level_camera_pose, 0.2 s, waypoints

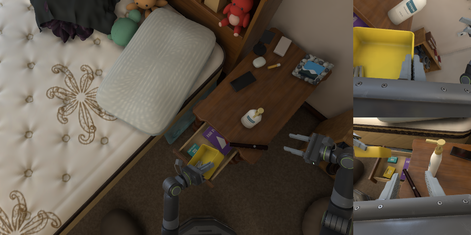R 465 972 155, -69 62 37, 48 0 88, 50. L 154 1112 74, 84 28 46, 47 -80 -37, 3. Camera 1216, 0 97 26, 100 0 0
R616743289431562537548500588050 L539778268584528546547420463003

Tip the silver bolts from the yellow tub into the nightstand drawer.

L543779271588523541537412470000
